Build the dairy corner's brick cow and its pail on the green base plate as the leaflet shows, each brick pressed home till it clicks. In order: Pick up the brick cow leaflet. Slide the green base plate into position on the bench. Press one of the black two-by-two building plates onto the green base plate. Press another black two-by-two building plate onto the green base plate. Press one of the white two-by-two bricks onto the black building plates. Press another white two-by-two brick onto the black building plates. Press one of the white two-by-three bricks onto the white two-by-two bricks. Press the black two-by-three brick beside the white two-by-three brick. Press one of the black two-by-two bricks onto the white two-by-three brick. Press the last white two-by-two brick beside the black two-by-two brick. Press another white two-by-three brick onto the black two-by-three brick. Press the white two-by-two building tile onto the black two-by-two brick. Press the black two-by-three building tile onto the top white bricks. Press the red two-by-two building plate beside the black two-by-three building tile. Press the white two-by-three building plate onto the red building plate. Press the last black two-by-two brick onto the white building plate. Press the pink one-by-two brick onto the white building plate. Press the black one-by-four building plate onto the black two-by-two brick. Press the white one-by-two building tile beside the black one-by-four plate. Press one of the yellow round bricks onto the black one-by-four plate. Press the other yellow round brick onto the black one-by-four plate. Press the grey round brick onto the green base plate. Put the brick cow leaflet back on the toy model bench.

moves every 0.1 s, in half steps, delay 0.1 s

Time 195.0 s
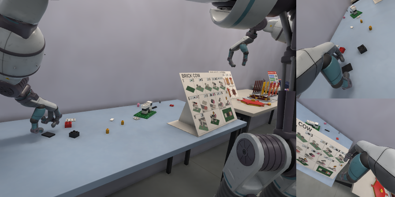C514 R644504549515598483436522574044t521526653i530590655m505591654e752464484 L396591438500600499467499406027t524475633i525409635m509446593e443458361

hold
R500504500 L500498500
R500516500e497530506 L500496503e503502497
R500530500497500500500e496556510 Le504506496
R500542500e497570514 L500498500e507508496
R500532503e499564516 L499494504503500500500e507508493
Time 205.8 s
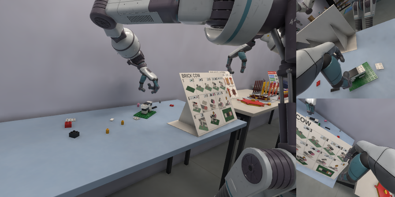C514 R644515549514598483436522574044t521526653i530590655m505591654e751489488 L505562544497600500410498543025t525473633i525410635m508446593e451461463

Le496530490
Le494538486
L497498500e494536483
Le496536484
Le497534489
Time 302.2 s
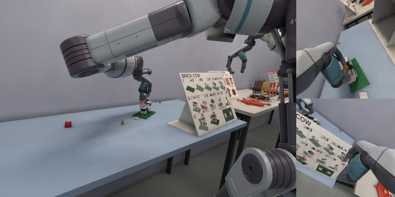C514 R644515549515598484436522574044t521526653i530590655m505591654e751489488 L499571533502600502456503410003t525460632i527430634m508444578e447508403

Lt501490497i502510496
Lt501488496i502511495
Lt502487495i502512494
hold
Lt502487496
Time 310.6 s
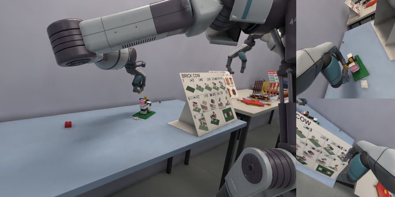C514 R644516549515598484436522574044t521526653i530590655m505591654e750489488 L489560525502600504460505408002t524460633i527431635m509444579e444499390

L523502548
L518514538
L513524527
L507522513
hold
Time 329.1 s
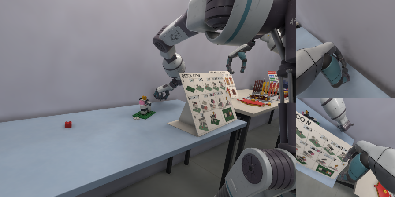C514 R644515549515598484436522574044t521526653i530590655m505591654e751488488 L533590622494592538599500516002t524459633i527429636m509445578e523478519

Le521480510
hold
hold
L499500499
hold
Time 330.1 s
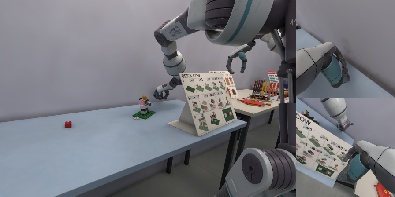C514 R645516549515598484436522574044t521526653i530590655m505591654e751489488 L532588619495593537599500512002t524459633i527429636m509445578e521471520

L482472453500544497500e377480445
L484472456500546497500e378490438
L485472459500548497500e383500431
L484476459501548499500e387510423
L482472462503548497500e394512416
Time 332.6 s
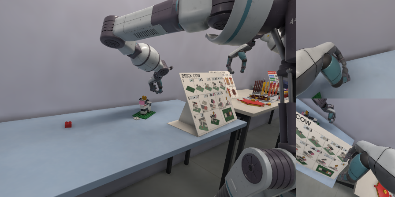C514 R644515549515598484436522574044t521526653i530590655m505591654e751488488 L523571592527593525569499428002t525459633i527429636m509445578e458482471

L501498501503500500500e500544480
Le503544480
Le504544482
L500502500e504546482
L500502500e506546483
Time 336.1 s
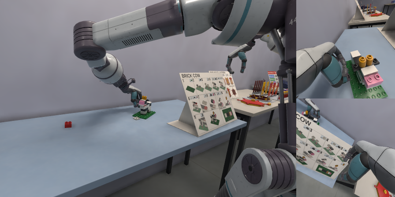C514 R644516549515598484436522574044t521526653i530590655m505591654e751489488 L493592549536593490461505408002t525460633i527429636m509445578e444495430

hold
hold
L510502499499502504500
L520506497500502508500
L518510499
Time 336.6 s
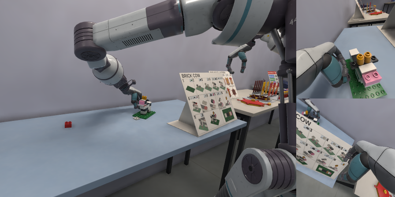C514 R644515549515598484436522574044t521526653i530590655m505591654e751489488 L495593549534593489461504408002t525460633i527429636m509445578e444495430

L511514497t501487495
L504510499
hold
hold
hold
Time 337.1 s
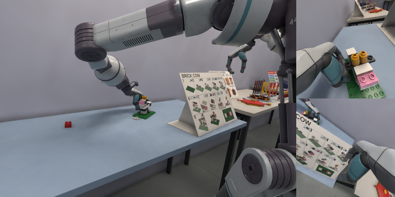C514 R644515549515598484436522574044t521526653i530590655m505591654e751489488 L497595548533594490461504408002t525460633i527429636m509445578e445496430

L500500500501500501500
L499502499500500503500
L499506499
L500506500
L501506501
L503502503
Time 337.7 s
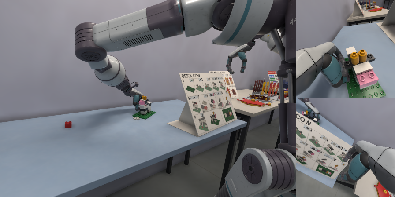C514 R644516549515598484436522574044t521526653i530590655m505591654e751489488 L496596548531594490461503408002t525460633i527429636m509445578e445496430

L501502504
hold
L497502500
hold
hold
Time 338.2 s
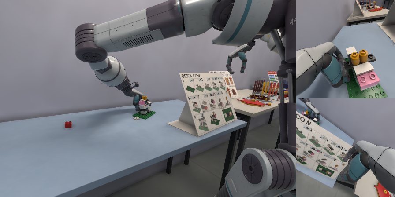C514 R644516549515598484436522574044t521526653i530590655m505591654e751489488 L497596549531594490461503408002t525460633i527429636m509445578e445497431

L499502499
L500506497
L499510499
L499512499
L499512499
L499512499
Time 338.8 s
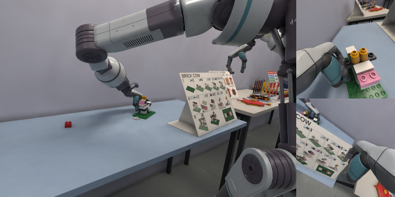C514 R644516549515598484436522574044t521526653i530590655m505591654e751489488 L496597549532594490461503408002t525460633i527429635m509445578e445497431

hold
hold
Rt500499500i500501500m500501500 L500506500t500490497i502511494
Rt500495500i500505500m500505500 L500502500t500497499i501504498
Rt500494500i500506500m500506500 L500500500t500501500i500499500
hold
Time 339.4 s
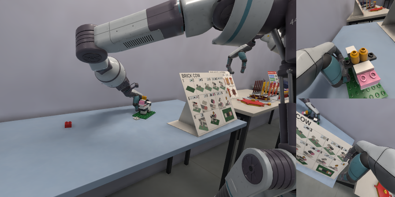C514 R644516549515598484436522574047t521524653i530592655m505592654e751489488 L496597549531594490461503408002t525460633i527429635m509445578e445497431

Lt500501500i500499500
Lt500501500i500499500
Lt500503500i499497500
L500500500t500507500i499491500m500501504
L497494500t499510500i498488500m500501507
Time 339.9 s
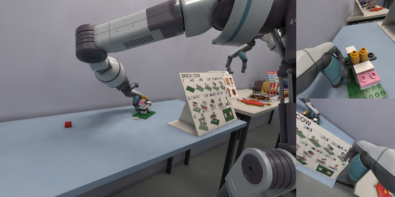C514 R644515549515598484436522574056t521520653i530596655m505597654e751489488 L496597549531594490461503408007t525463633i527426636m509445578e445497431

L494484500t499509501i498489499m500499509
L492474503t499504500i499494500m500500508
L490468504t500499500m500500507
L487458504m500501505
L486450506
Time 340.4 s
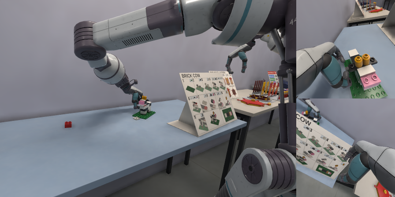C514 R644515549515598484436522574056t521520653i530596655m505597654e751489488 L494591549531594490461503408021t524471633i525413635m509446591e444495430

L483444508
L480438511500500500500
L473420516500498500500e490462496
L467402518500496500500e487454493
L466408511500492500500
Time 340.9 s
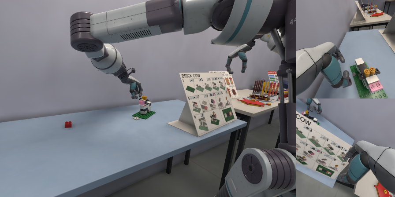C514 R644515549515598484436522574056t521520653i530596655m505597654e751489488 L488573553531595491462504408020t524470633i525413635m509446592e442488428

R497500500 L466432494499490499500
R482486499 L458446474500486500500
R462476499 L445458453500480500500
R434464499500498500500 L434470431500474500500
R414458498 L424480415500470500500
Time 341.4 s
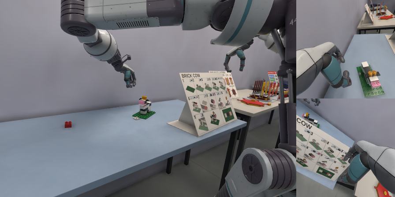C514 R639512549515598484436522574056t521520653i530596655m505597654e748489492 L476557547532595495475503403020t524470633i525413635m509446592e438475418

R398466500500498500500 L417484402500466497500
R393480503 L414488397499462499500
R385492504500498500500 L414488394500460500500
R383498504 L414486394500458500500
R380502501500498500500 L412486392500460500500
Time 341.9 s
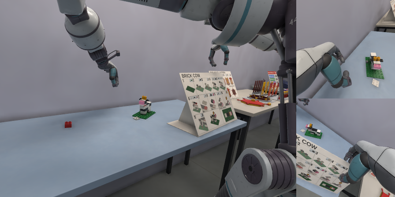C514 R611506549515597483435522573056t521520653i530596655m505597654e726488510 L454553521532594506509504400020t524470633i525413635m509446592e438448394

R381500503 L412486392500462500500
R394504501501498501500 L412486392500464500500
R415510497 L415488395499468499500
R451518493501498501500 L428490411499476499500
R482524490 L445492431499484501500
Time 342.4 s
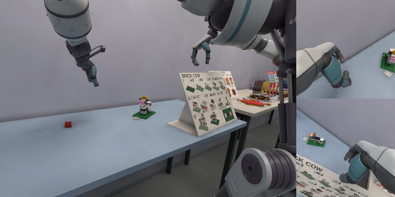C514 R583508549515597483434523571056t521520653i530596655m505597654e699488523 L429549491529594517542503409020t524470633i525413635m509446592e446429369

R500518494 L472496460499492501500
L492498486
L499500501
hold
L499502501500500500500
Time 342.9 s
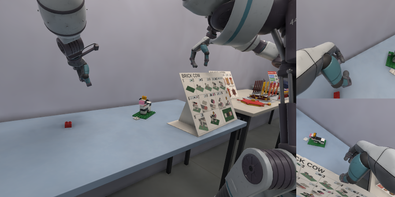C514 R583510548515598484433522571056t521520653i530596655m505597654e700490523 L426549486528594518545503411020t524470633i525413635m509446592e448429365

hold
R504510493t500506500i500497500m500497500
R511530486t500509500i500493500m500493500
R517548480t500512500i500490500m500490500e523534480
R521554479500498500500t500505500i500490500m500490500
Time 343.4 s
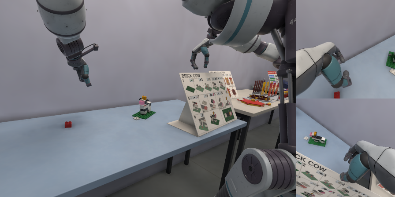C514 R584514546515598484434522571045t521526653i530592655m505592654e701491522 L425549486528594518545503411020t524470633i525413635m509446592e448429365

R521552479t500503500i500495500m500495500
R518548479t500499500i500499500m501500500 L501500499
R513536484t501508498i500496499m500498499
Rt500501500i500499500m500498500 L500500500
Rt500502500i500498500m500499500
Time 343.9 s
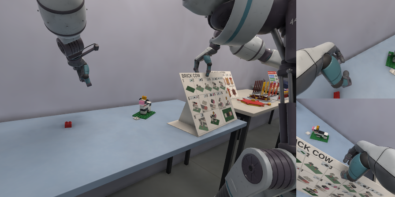C514 R589526541515598484433522571030t522534653i530583654m506585654e708499517 L426549486528594518545503411020t524470633i525413635m509446592e448429365

R500500500t501509498i500494499m500497499
Rt500501500i500499500m500499500
Rt501508498i500495499m500497499
Rt499495501i500500501m500499501
Ri500497501m500496501
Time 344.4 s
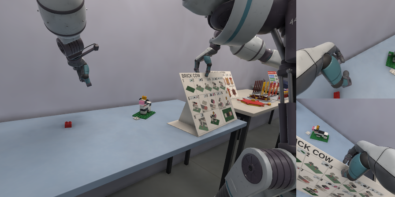C514 R589526541515598484433522571022t522538652i530579654m506582654e708499516 L425549486528594518545503411020t524470633i525413635m509446592e448429365

Ri500498501
Ri500495500m500495500
Ri500494500m500494500
Ri500494500
Ri500494500m500495500
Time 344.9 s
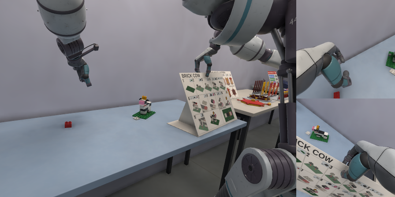C514 R589526541515598484433522571021t521533653i530573655m506575655e708499516 L425549486528594518545503411020t524470633i525413635m509446592e448429365

Ri500494500m500494500
Ri500494500
Rm500494499
Rt501506499i500495498m500498499
Rt502519495i499488495m500495497
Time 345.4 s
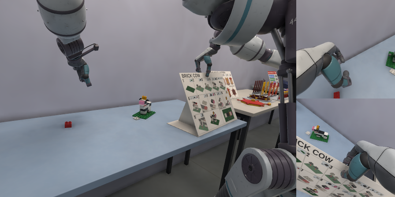C514 R589526541515598484433522571013t521533653i530565655m506567654e708499516 L425549486528594518545503411020t524470633i525413635m509446592e448429365

Rt500504500i499500500m500498500
Rt500500501i500503501m500501501
Rt501510498i500494498m500499500
Rt503526492i500484493m501492497
Rt503531488i499480491m501489495
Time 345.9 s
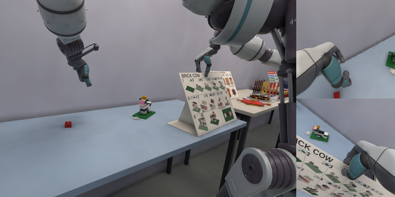C514 R589526541515598484433522571001t522541652i530561653m506565653e708499516 L425549486528594518545503411020t524470633i525413635m509446592e448429365

hold
Rt503529488i497478490m500492496
Ri498478490
hold
Rm501492496
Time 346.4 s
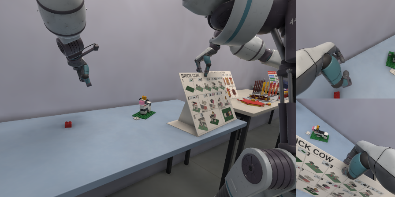C514 R589526541515597484433522571000t522543652i530560654m506562653e708499516 L425549486528594518545503411020t524470633i525413635m509446592e448429365

hold
hold
R504498496
R508494492
R514490486
R520486480
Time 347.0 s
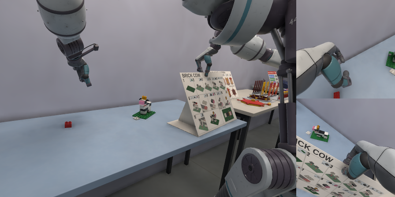C514 R591525540515597484433522571000t522543652i530560654m506561653e709498516 L425549486528594518545503411020t524470633i525413635m509446592e448429365

R524482473
R528480472
R530480468
R531482466
R531482466
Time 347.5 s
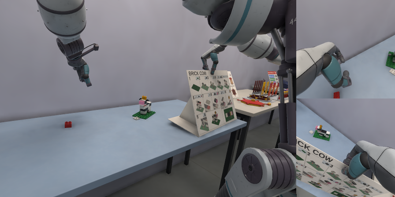C514 R597520533515598484433522571000t522543652i530560654m506561653e715497514 L425549486528594518545503411020t524470633i525413635m509446592e448429365

R527482470
R517468483
R503452492
R482448490
R460458480
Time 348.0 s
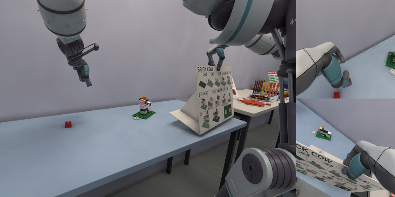C514 R601512528515598485433521571000t522543652i530559654m506561653e720493512 L426548486528594518545503411020t524470633i525413635m509446592e448429365

R438474466499502499500e428496538
R419486456
R408496448e408480544
R407496446500502500500e411458544
R407498446e404468537
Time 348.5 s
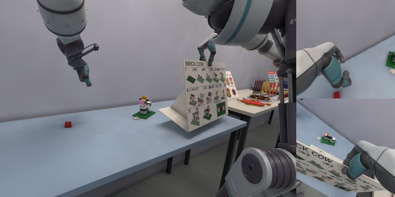C514 R582508517515598484434522572000t522543652i530559654m506561653e701489522 L425549486528594518545503411020t524470633i525413635m509446592e448429365

R407500446500502500500e401464534
R405500445e400452530
R407498446500502500500e398456522
R407498446e400444518
R408502445e405426515
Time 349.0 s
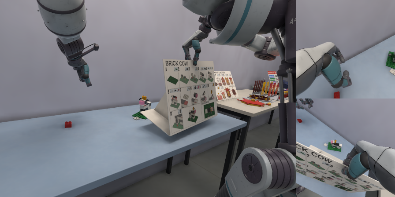C514 R558508502515597484435522573000t522542652i530559654m506561653e674478531 L425549486528594518545503411020t524470633i525413635m509446592e448429365

R417508450500502503500e412432508
R428518459e422470501
R455526474
R479530487
R497518497
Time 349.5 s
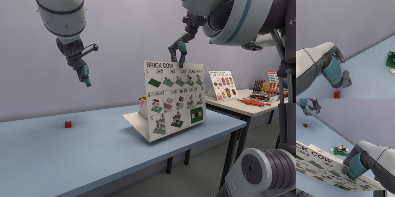C514 R539513492515598484436522574000t522542652i530559654m506561653e652467532 L425549486528594518545503411020t524470633i525413635m509446592e448429365

R503506500
hold
hold
R499504499
R499510501
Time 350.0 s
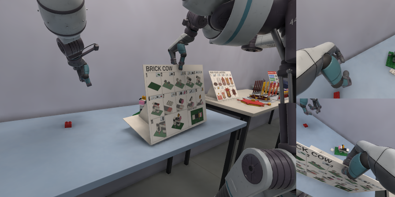C514 R539515492514598484436522574000t522542652i530559654m506561653e652469532 L425549486528594518545503411020t524470633i525413635m509446592e448429365

R500514500
R501514501
R496510504
R490512510
R484516518
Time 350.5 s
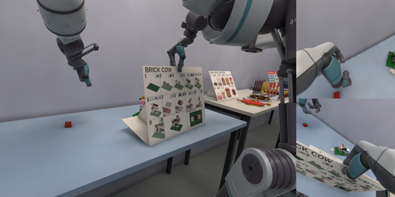C514 R538518493514598484436521574000t522543652i530559654m506561653e652470532 L426549486528594518545503411020t524470633i525413635m509446592e448429365

R482518524
R477522528
R476524530
R479526530
R480526528
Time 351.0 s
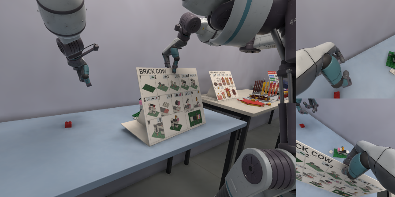C514 R532521500514598483436522573000t522543652i530559654m506561653e649471532 L425549486528594518545503411020t524470633i525413635m509446592e448429365

R480522525
R482516521
R487514516
R492510511
hold
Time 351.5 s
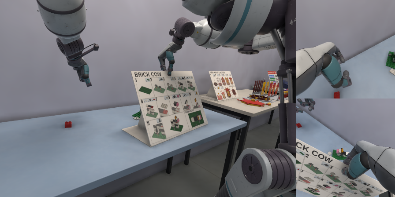C514 R527526505515597483436523573000t522543652i530560654m506562653e647473531 L425549486528594518545503411020t524470633i525413635m509446592e448429365

R499504501
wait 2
Rt504523492i499484492m500494497
Rt501508498i500494498m500498499
Rt500499500i501500500m500501500
R500504503i501500500
Ri500500499m500501500
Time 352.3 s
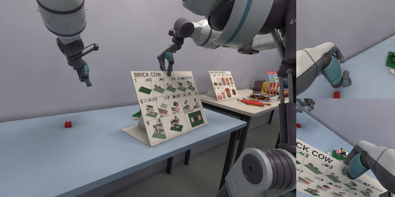C514 R527526506515598483436522573000t521541653i530561654m506562654e646474531 L426549486528594518545503411020t524470633i525413635m509446592e448429365

R500500500t500501500i500501500m500501500
R496482507t500499499i500504500m500503500
R486460517t500496499i500509500m500509500
R477436528t500492500i500519498m500515501
R476424535t500490501i500524498m500516501e483462500
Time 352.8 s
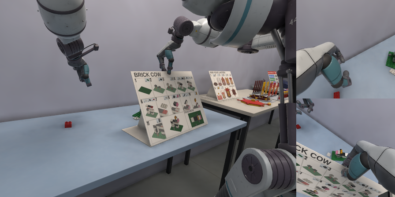C514 R525520508514598484436522573009t521536652i530564655m506568653e645469531 L426549486528594518545503411020t524470633i525413635m509446592e448429365

R496424541t500490501i500520500m500515501e501464501
R520434545t500490501i500514502m500512501
R532448544t500492500m500509500
R532462535t500496500
R520480520t501500500
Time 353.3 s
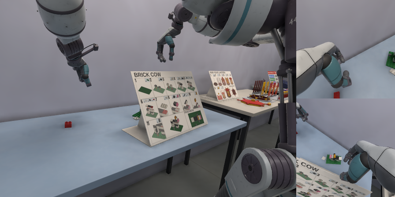C514 R527503519514598484436522574047t521522653i530590655m506589654e650461532 L425549486528594518545503411020t524470633i525413635m509446592e448429365

R506494506t500502500i500501500m500501500
hold
Rt500503500
hold
hold
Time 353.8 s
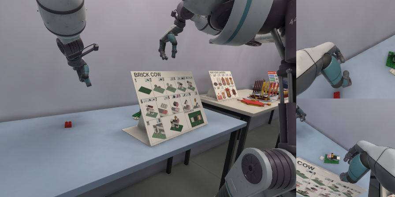C514 R529502521514598484436522573046t521524653i530591655m506590654e651461532 L425549486528594518545503411020t524470633i525413635m509446592e448429365

hold
hold
hold
hold
hold
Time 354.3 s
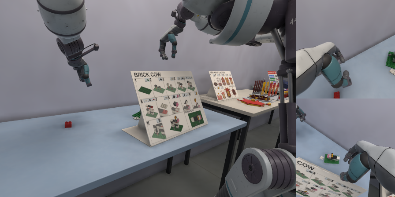C514 R529502521514598484436522573045t522525653i530591655m506591654e651461532 L425549486528594518545503411020t524470633i525413635m509446592e448429365

hold
hold
hold
hold
hold
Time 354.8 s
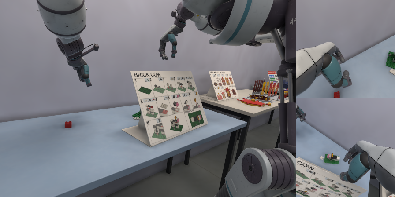C514 R529502521514598484436522573045t522525653i530591655m506591654e651461532 L426549486528594518545503411020t524470633i525413635m509446592e448429365

done
